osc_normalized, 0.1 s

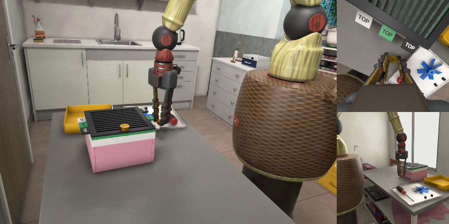R 499 52 88, -1 0 -100, 81 -59 0, 25. Camera 510 848 434, -4 -93 -37, -100 2 7

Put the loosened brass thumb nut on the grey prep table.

[-0.001, 0.005, -0.082, 0.002, -0.011, -0.164, 0.65]
